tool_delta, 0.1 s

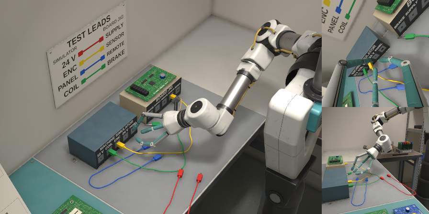R -62 1324 1355, -72 62 32, 57 79 -24, 31, tips 0 -22 199, 19 11 199, -19 11 199. Base. Camera 1407, 1 66 75, 100 -1 0

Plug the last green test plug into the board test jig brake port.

R559509488486486488500t500500500i500500500m500500500 B500500500
